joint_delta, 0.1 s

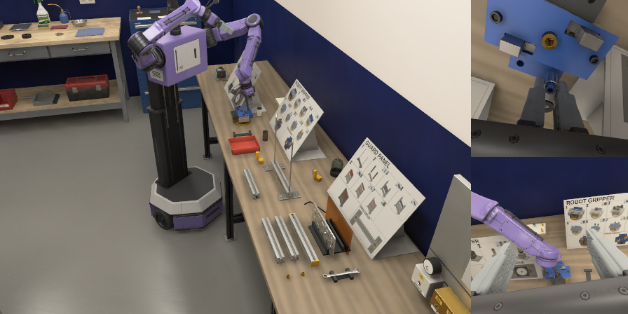R joints 130 39 101 116 86 69 18, 388 48 560, 47 67 -57, 82 -57 0, 94. L joints 115 35 42 118 67 71 -59, 428 183 89, 9 16 -98, -89 45 0, 17. Torso joints 815. Base. Camera 1741 -1558 1138, -53 65 -54, 78 63 -2

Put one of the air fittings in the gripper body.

R500500500499500500500500 L542516450542477391169483 B500500500
